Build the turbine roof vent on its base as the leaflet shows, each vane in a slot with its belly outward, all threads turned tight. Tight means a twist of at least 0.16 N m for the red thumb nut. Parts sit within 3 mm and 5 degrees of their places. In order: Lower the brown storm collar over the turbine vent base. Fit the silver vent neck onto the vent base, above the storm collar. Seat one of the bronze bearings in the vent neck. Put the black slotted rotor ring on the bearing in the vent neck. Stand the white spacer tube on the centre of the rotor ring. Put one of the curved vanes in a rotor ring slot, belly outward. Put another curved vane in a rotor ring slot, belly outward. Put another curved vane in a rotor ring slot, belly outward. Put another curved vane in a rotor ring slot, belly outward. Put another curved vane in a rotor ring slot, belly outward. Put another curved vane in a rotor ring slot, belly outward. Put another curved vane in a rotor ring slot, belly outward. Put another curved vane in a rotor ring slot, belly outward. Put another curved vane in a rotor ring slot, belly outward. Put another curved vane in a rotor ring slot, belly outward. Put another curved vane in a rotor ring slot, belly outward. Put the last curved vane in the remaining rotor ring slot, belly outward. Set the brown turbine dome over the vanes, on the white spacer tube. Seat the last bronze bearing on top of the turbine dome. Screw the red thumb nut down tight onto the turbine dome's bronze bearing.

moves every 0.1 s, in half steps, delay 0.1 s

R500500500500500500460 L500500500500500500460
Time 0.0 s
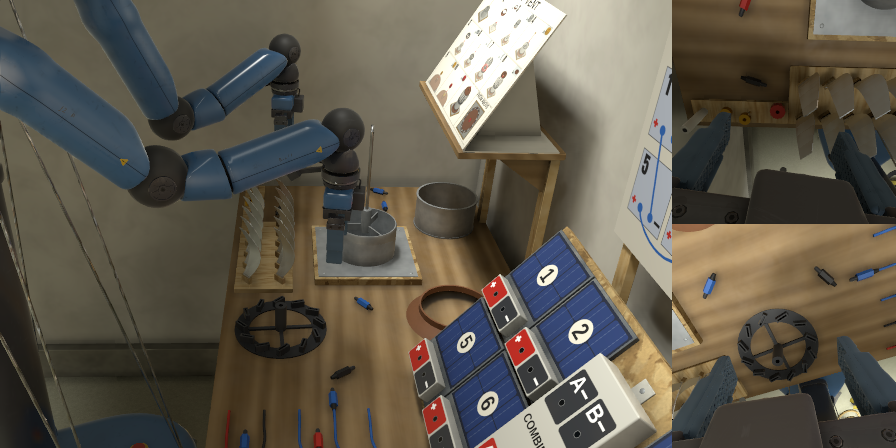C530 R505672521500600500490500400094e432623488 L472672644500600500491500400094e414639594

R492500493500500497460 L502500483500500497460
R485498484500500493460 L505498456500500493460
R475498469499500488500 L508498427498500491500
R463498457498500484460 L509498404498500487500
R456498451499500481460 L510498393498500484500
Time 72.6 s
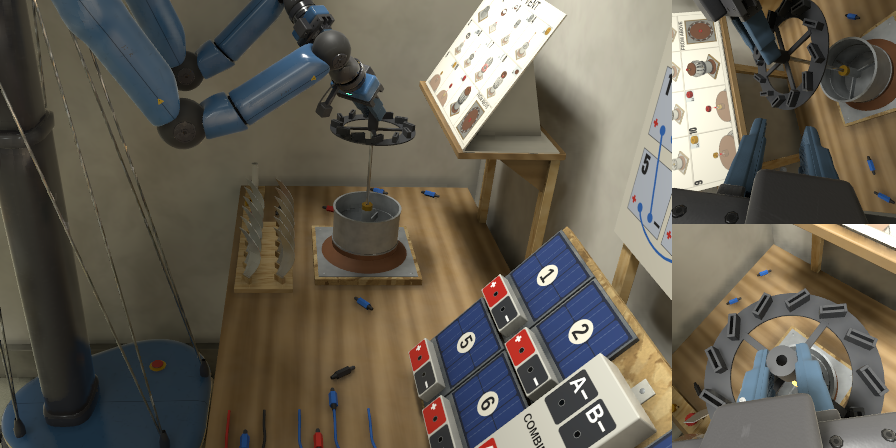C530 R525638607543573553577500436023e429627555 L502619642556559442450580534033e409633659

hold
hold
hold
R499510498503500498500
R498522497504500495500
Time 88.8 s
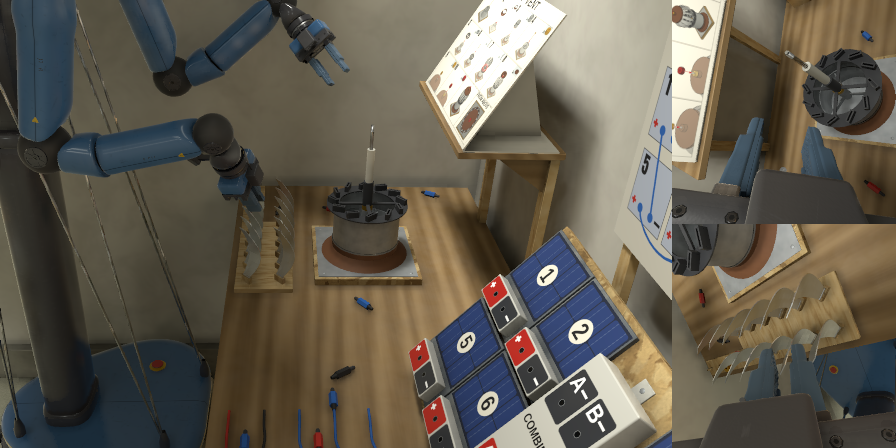C530 R460679567527586543469550419015e365636543 L503624638560561448433574510037e405635655

R460550500509556536500 L492470526521542475500
R468536501507542527500 L494480519516530481500
R482520499505522514500 L497490510507516490500
hold
R500500500500500500500 L500500500
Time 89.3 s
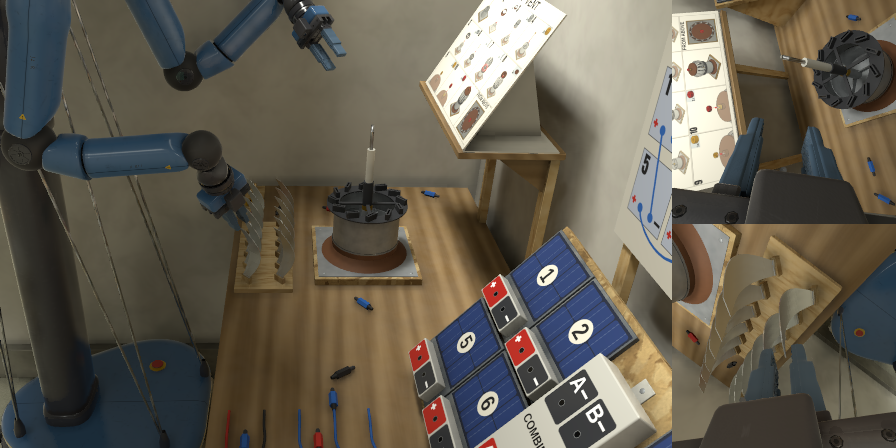C530 R453687567522589541435545438015e360635542 L502619642556559441450580533037e409633659

hold
R501502502
R504512505
R506522511
R506530515
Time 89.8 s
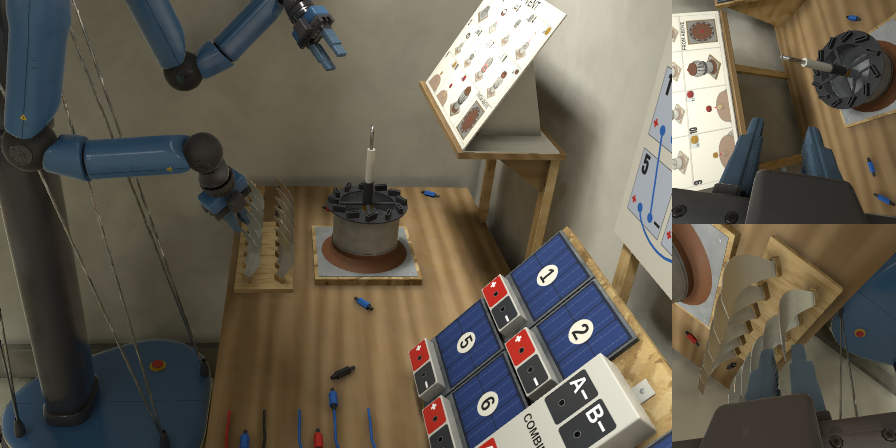C530 R454690568522589540436545438015e361635542 L502619642556559441450580533037e409633659

R508532514
R507530512
R507524512
R505514506
R501504502
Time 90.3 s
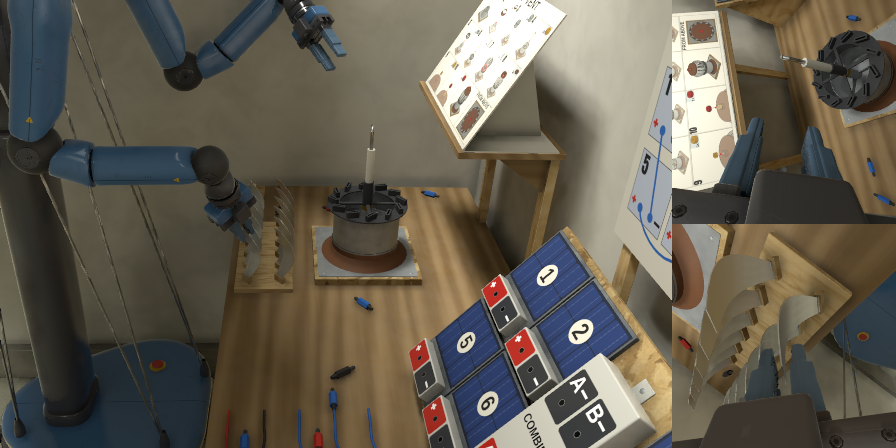C530 R456697572522589540436545438015e364636540 L502619642556559441450580533037e409633659

hold
hold
R500498500500502500485
hold
hold
hold
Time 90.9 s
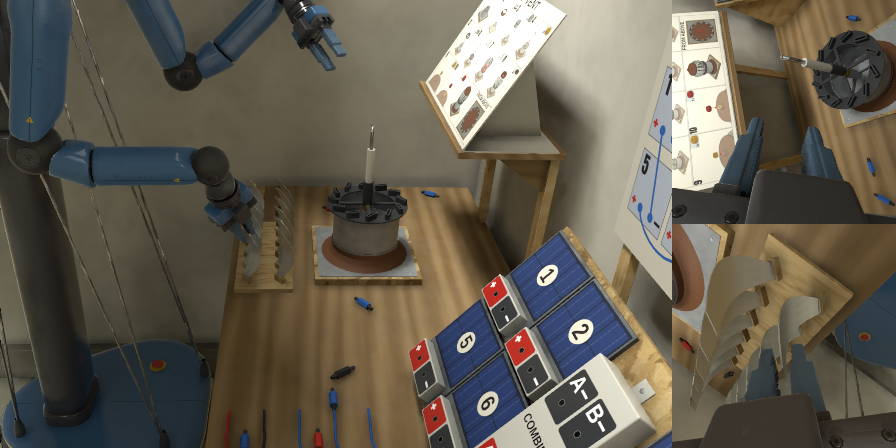C530 R456697572523589540435545438004e363636540 L502619642556559441450580533037e409633659

hold
hold
R499490498
R500470500
R505446494
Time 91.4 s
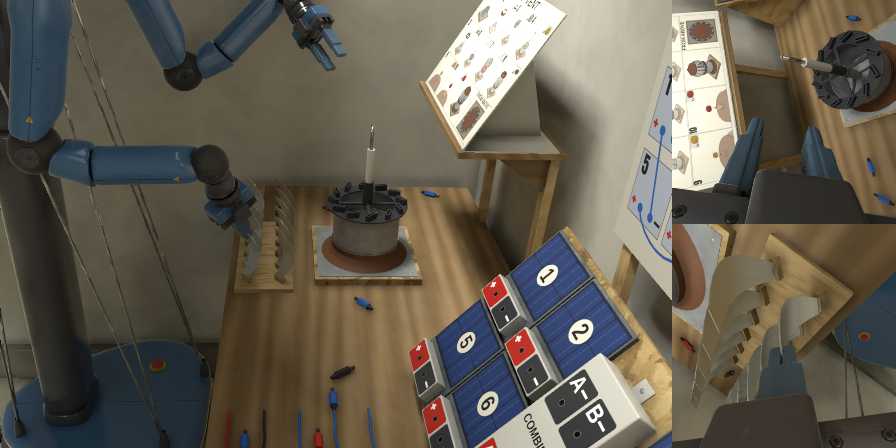C530 R456694571523589540435545438000e363636540 L502619642556559441450580533037e409633659

R515426484
R527414475500504500500
R535412474500506500500
R549416476502506499500
R567426480502508499500
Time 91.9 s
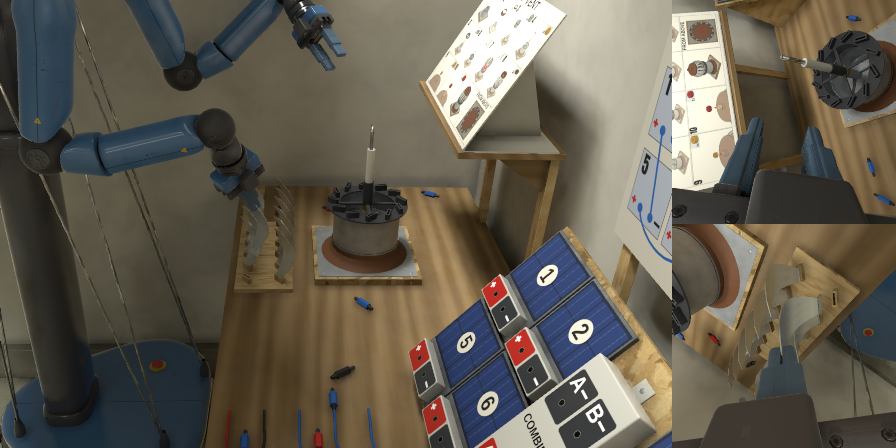C530 R464672565525588540433545441000e371638543 L502619642556559441450580533037e409633659

R582440486500512500500
R591454492500514500500
R597468500500512500500
R602478504500514500500
R602484504500516497500
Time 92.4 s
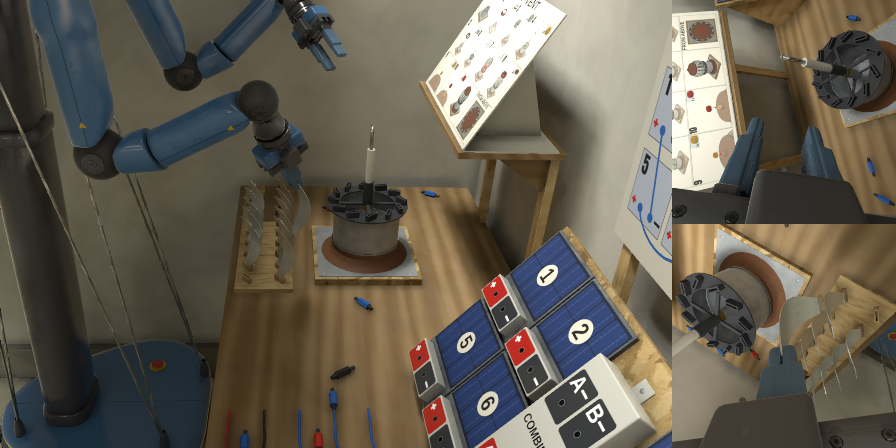C530 R489660564529588537426545450000e398638542 L502619642556559441450580533037e409633659

R602484507500516497500
R600484508500514500500
R602486507502514499500
R601488512500516497500
R600488521500518497500
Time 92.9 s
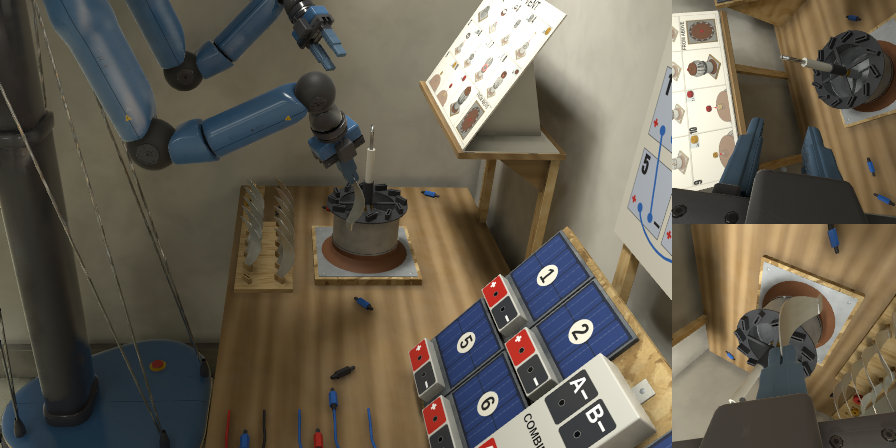C530 R518657566535588533420546461000e422631544 L502619642556559441450580533037e408633659

R597488533500518497500
R592492544500518497500
R580494558500518497500
R563498568499518498500
R540502575499514498500
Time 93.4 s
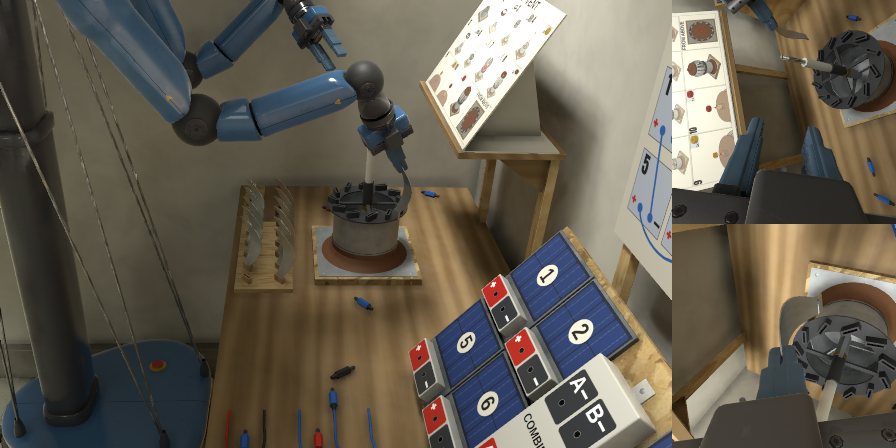C530 R541655579540588526415547475000e440620551 L502619642556559441450580533037e409633659

R515504574500508497500
R497506567500504497500
R488506558502502499500
R488504544
R493502525
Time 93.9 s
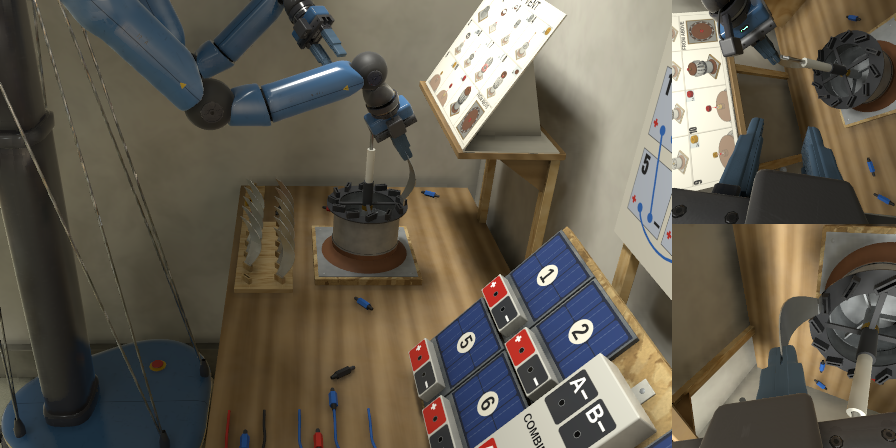C530 R542656596542587525415548479000e441618559 L502619642556559441450580533037e409633659

R497502510
hold
hold
hold
R498508501
R498516501497502500500
